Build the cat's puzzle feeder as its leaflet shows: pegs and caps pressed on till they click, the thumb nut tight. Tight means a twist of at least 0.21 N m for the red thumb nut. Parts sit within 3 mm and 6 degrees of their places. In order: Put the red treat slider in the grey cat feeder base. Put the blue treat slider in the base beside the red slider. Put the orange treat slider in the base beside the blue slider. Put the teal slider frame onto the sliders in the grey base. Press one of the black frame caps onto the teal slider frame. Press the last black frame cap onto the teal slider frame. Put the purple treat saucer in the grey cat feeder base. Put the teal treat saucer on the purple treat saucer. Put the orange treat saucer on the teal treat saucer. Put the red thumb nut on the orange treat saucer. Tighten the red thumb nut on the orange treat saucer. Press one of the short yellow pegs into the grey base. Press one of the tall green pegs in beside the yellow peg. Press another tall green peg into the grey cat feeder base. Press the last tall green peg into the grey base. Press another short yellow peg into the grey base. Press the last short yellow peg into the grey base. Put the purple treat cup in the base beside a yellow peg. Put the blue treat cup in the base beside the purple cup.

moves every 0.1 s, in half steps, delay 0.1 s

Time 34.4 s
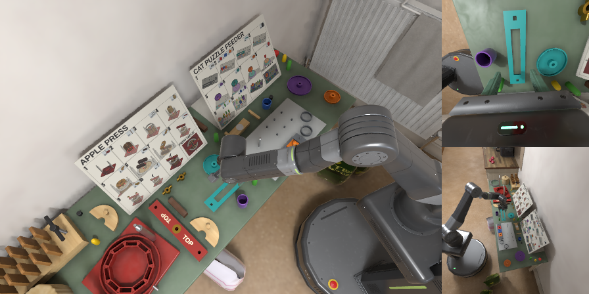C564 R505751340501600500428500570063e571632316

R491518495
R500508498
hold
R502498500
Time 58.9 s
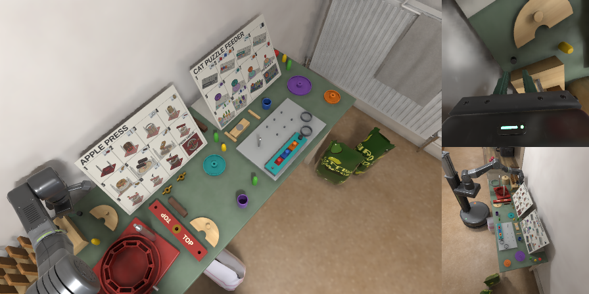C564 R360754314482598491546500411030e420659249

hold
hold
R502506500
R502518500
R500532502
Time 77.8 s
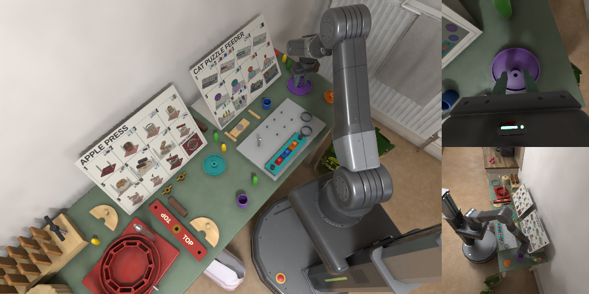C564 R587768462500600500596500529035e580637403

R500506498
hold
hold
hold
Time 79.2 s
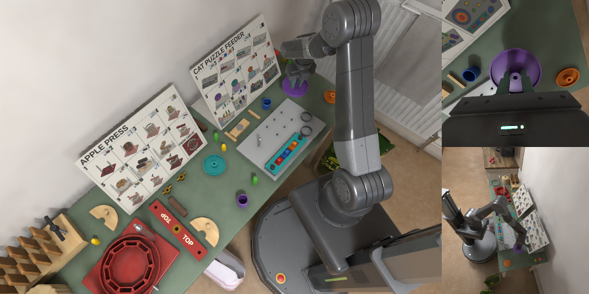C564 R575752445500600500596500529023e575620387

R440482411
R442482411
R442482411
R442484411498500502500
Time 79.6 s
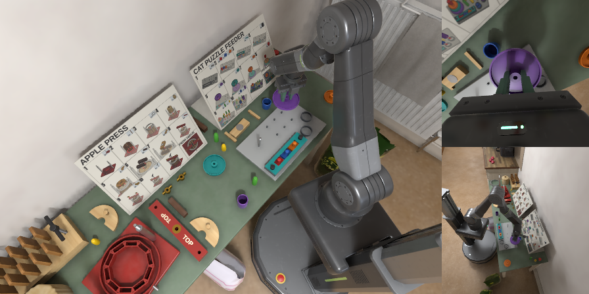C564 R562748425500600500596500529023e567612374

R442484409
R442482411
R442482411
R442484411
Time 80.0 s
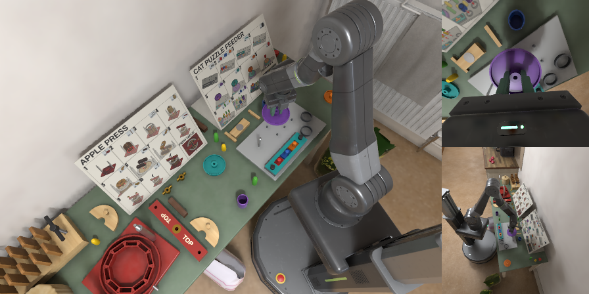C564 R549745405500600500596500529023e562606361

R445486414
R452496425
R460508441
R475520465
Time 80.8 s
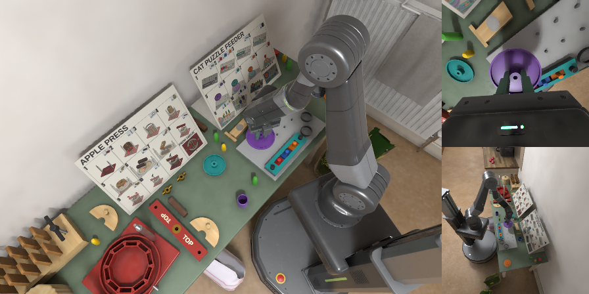C564 R534746382500600499596501529023e552604347

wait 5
R502498500
hold
hold
R502502500
R502506500
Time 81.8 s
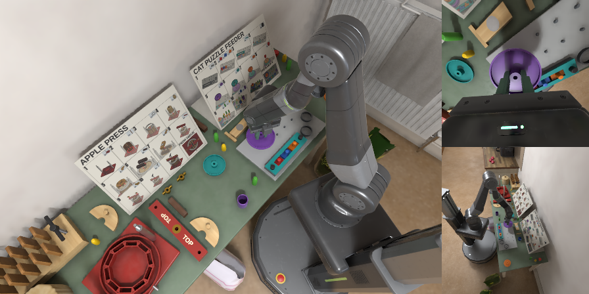C564 R534747382499600499596501529023e552604348

R502508500
R502508498
R502512498
R502518500
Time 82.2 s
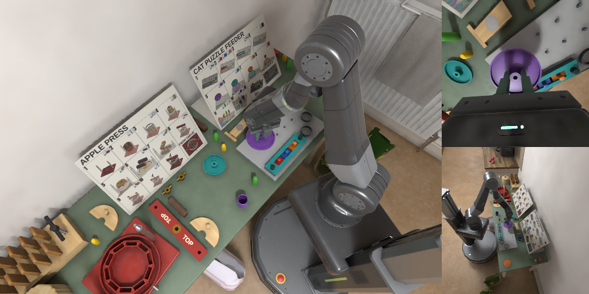C564 R534749382499600499596501529023e551605349

R502528500
R502538500
R500548500
R500550500
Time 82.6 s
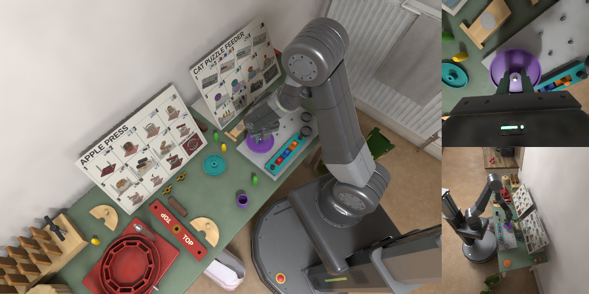C564 R534756382500600499596501529023e546609353

R502542500
R502530500
R502518498
R502510498
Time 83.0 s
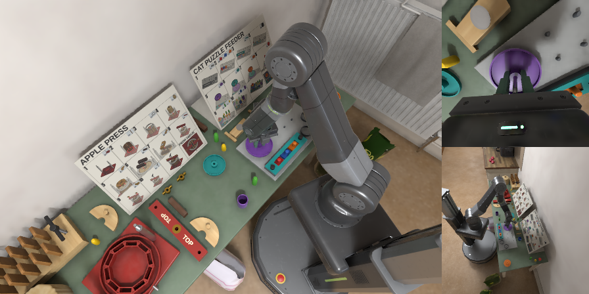C564 R534765382500600499596501529023e539616358

hold
hold
R502502500500500500515
R502502500500500500510
hold
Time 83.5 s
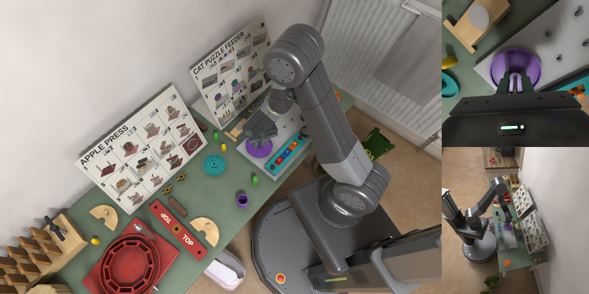C564 R534766382500600500596500529023e538617359

hold
hold
hold
R500488500
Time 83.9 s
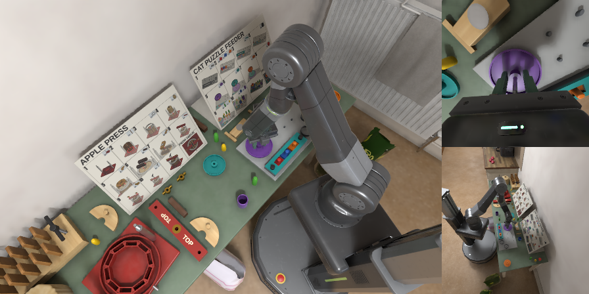C564 R534766382500600499596500529033e538618359

R500474500
R502452498
R504430498
R500422498500498500500
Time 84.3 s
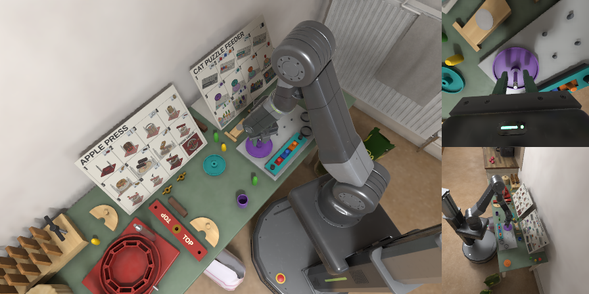C564 R534758382500600500596500529033e542613356

R496428497
R478446489500496500503
R453466480500490500500
R430486471500484500500
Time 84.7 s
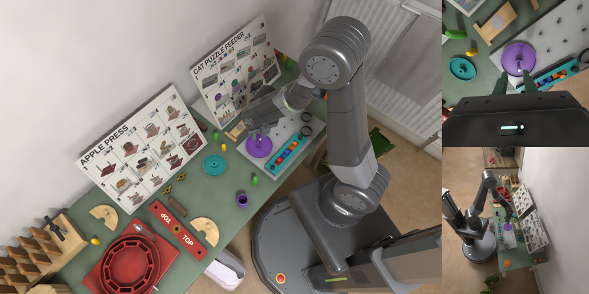C564 R530744380500600500595500532033e552603346

R415502464500480500500
R410512461500478500500
R408514459500478500500
R408514459500478502500
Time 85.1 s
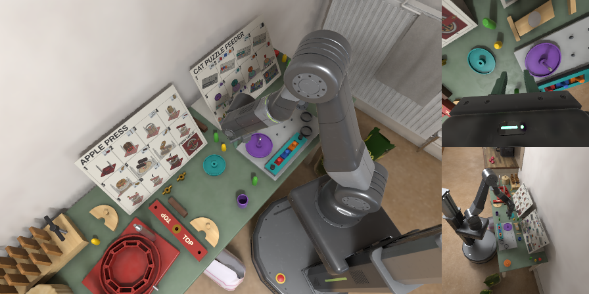C564 R511745372500600500589500546036e544605340

R410514461498478502500
R421518466498482500500
R434524472500486500500
R455528480500490502500
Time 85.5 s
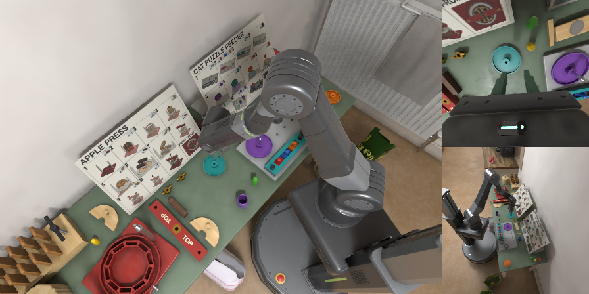C564 R492749364501600500581499559036e533611335

R479526491
R494518497
R500508498
hold
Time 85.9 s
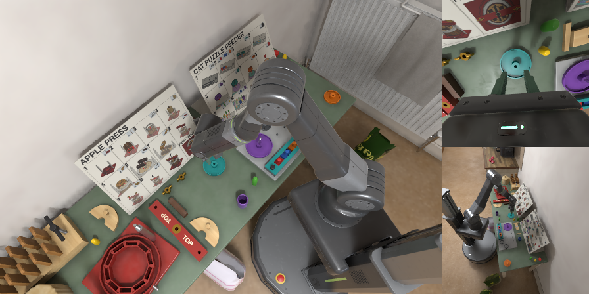C564 R487754362500600500579500561036e527616334

hold
hold
R502508502
R502520502
R502532502
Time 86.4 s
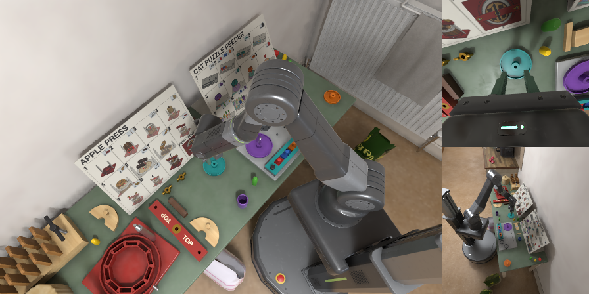C564 R488756362500600500579500561036e526617334

R502540500
R502542500
R502538500
R502530500
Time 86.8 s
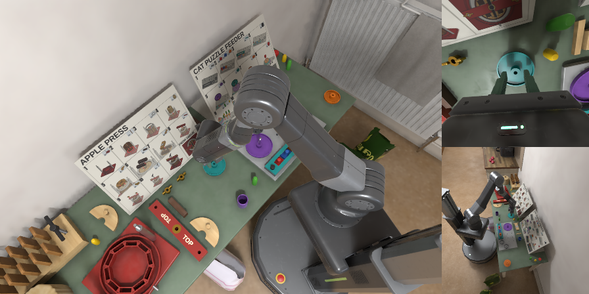C564 R488765363500600500579500561036e520622336

R504522499500500500464
R502514500
R502506500
hold
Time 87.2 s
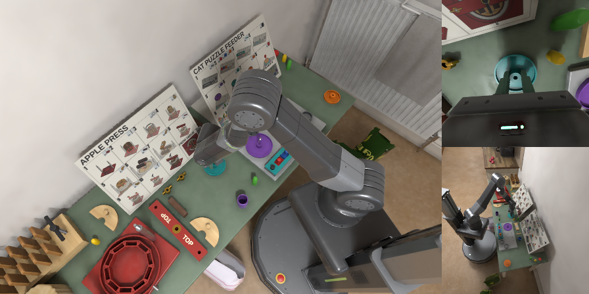C564 R488769363500600500579500561023e517626337

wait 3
R502486500
R504468499
R515446504
R532432512
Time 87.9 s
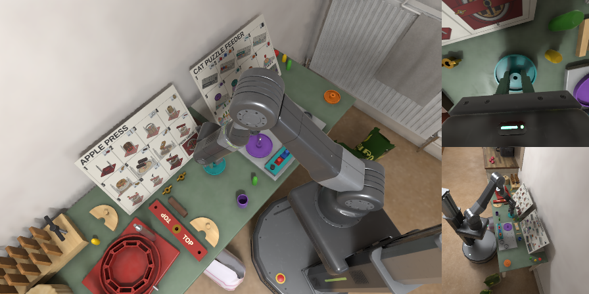C564 R488766363500600500579500561023e519624337

R551432522
R570442527
R581456532
R585464536
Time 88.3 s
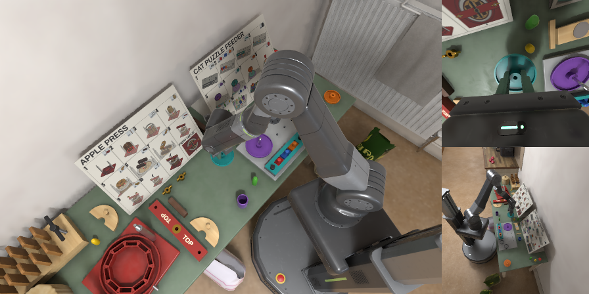C564 R498752367500600500579500561023e532613337

R587470537
R589472537
R587474535
R583478532
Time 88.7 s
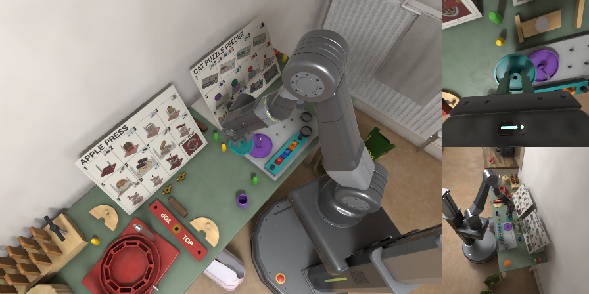C564 R517745375500600500579501561023e546605341

R570492527
R553504521
R530516512
R513520504
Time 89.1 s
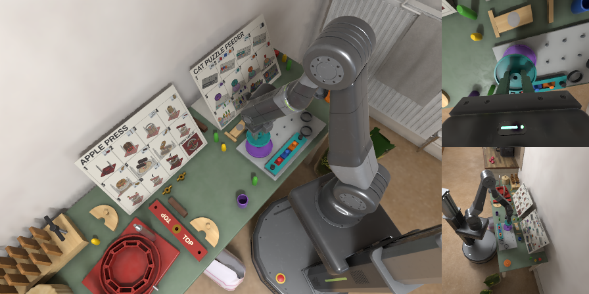C564 R532743381500600500579500561023e554602345

R504514501
hold
hold
hold
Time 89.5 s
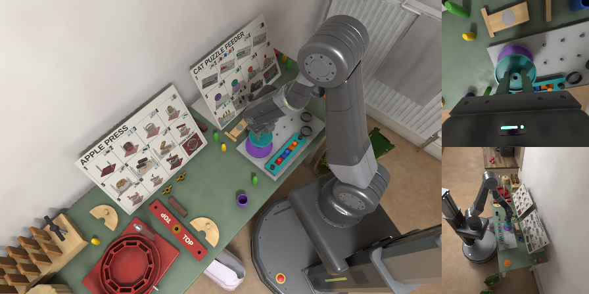C564 R534746382500600500579500561023e552604348

R502500498
R502504498500498500500
R502506498
R500508498
R500512500
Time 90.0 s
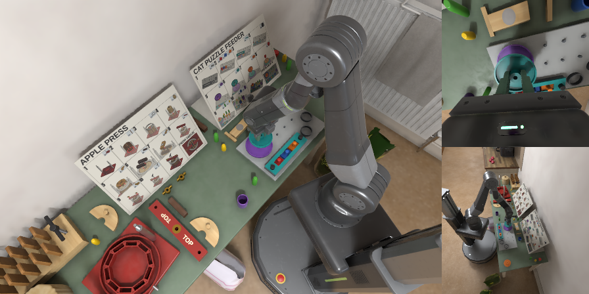C564 R534748382500600500579500562023e551605348

R502518500
R502532500
R502544498
R502542500
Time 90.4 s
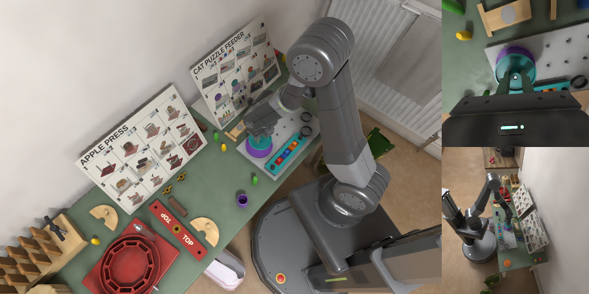C564 R534754382500600500579500562023e548608351

R502532500
R500520500
R500510498
R502502498
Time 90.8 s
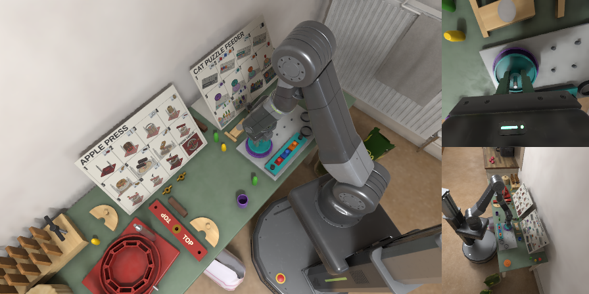C564 R534760382500600500579500562023e542613355

hold
R502500500
hold
R502500500500500500515
R502500500500500500510
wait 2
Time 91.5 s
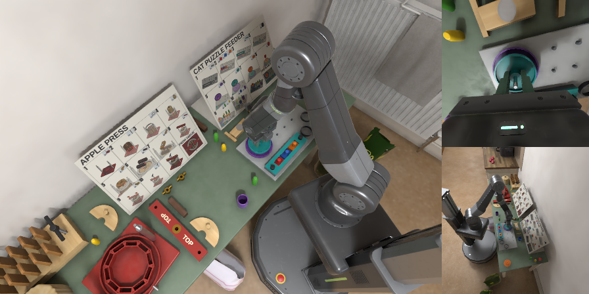C564 R534760382500600500579500562023e541613356

hold
hold
R502496498
R502482498
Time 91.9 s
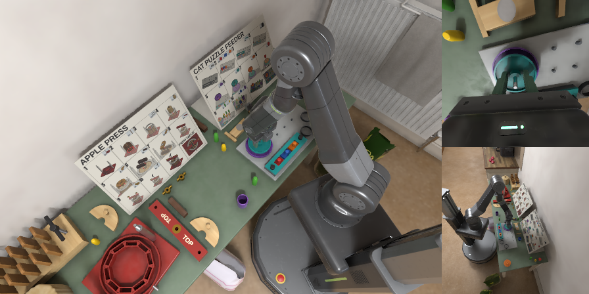C564 R534760382500600500579500562033e541613356

R502464500
R502442500
R504430501500500500503
R518436512
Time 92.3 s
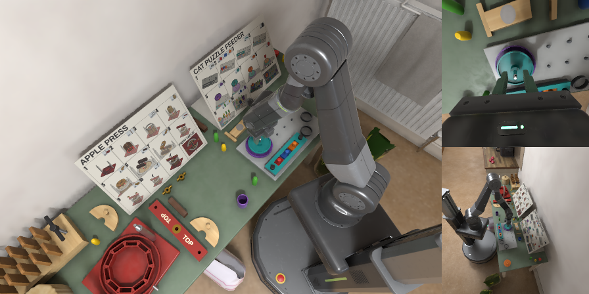C564 R534751382500600500579500562033e547608351

R538452525
R560474541
R577492553
R586504560
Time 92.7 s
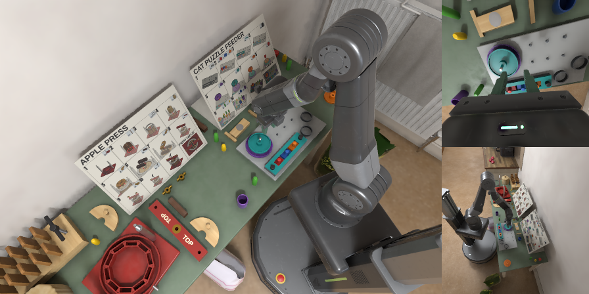C564 R544742389500600500579500562036e559602349

R588506561
R588508561
R588508559
R588508559
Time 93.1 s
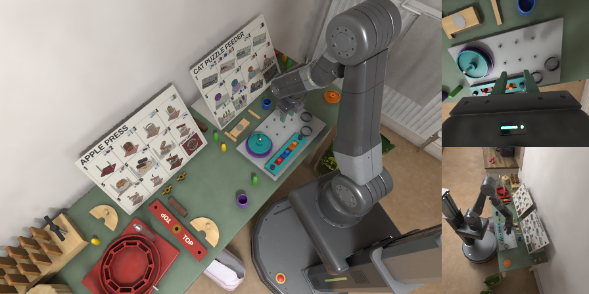C564 R563744403500600499579501562036e568603359

R586508562
R586508562
R588508561
R588508559502500500500
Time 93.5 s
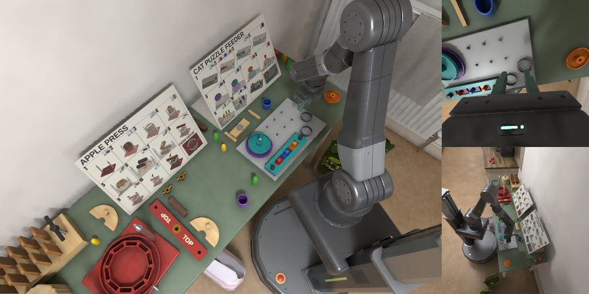C564 R582745416500600499579501562036e577606369

R586508560
R586508560
R586508560
R586506560
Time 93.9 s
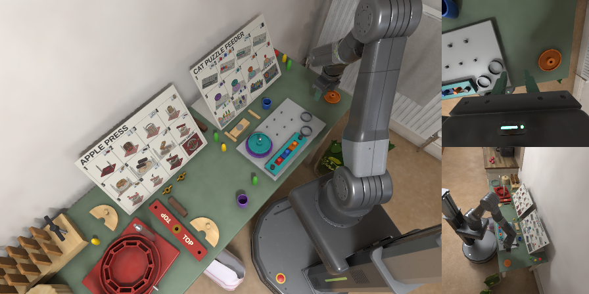C564 R601747430499600500579501562036e588611379

R582508558
R571516549
R557522539
R535524522
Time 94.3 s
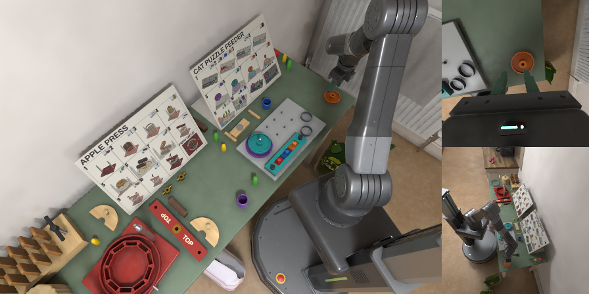C564 R618750442499600500579501562036e598618387

R515524508
R502514502
hold
hold
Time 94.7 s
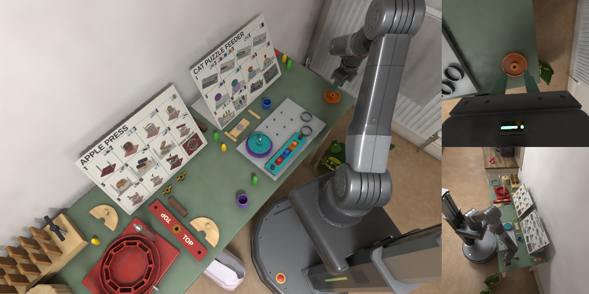C564 R622755445500600500579500562036e601622392

hold
hold
hold
R498498496
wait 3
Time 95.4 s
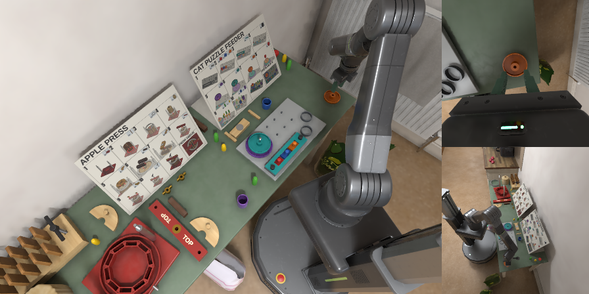C564 R621755445500600500579500562036e601622392

R499508496
R498518496
R498532496
R499540496
R499542496
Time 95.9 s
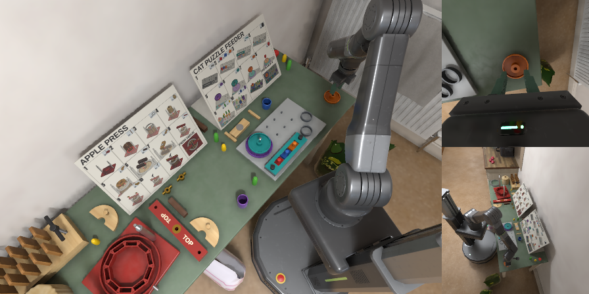C564 R621759444500600500579500562036e601625394

R500538498
R498530498
R500520498500500500464
R500512498
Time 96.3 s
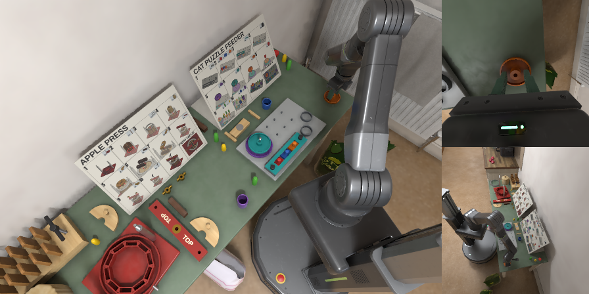C564 R621768444500600500579500562036e602630399

R500506498
hold
hold
hold
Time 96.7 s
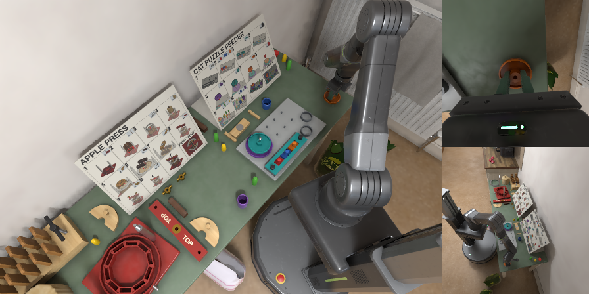C564 R621770444500600500579500562022e602632400

hold
R498482498
R496462497
R482444486
R466434472500498500500
R444440459500494500500
